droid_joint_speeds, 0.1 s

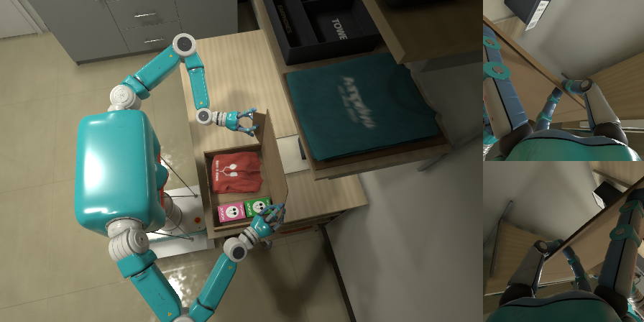R joints 32 67 -26 122 14 -23 -31, 562 -246 226, 87 49 -1, -49 87 0, 1, tips 0 -6 123, 96 0 109, 0 8 122, -101 0 104. L joints 93 58 -98 129 -13 -72 25, 549 115 227, 95 -32 0, 32 95 -1, 0, tips 0 5 121, 98 0 106, 0 -8 122, -98 0 106. Torso joints 360. Base. Camera 376 -457 1226, 7 39 -92, 98 -18 0

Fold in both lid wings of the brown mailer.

[0.02, -0.02, -0.02, -0.01, 0.00, -0.01, -0.01, 1.00, 0.000, 0.000, 0.000, 0.000, 0.000, 0.000, 0.000, 0.000, 0.000, 0.000, 0.000, 0.000, 0.01, -0.24, 0.07, 0.00, 0.21, -0.48, -0.10, 1.00, 0.000, 0.000, 0.000, 0.000, 0.000, 0.000, 0.000, 0.000, 0.000, 0.000, 0.000, 0.000, 0.000, 0.000, 0.000, 0.00]
